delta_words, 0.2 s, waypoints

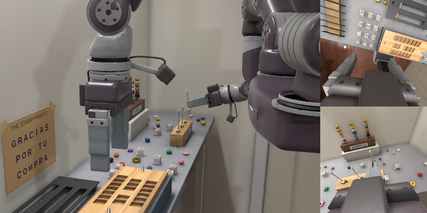R 121 307 1352, -89 32 33, 34 -2 94, 2. L -77 218 585, 0 100 0, 18 0 98, 94. Base. Camera 424, 1 23 97, 100 -2 0

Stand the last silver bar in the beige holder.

R left 6 down 2 away 1 tipaway 2 tipleft 6 close 2 L right 0 B500500500
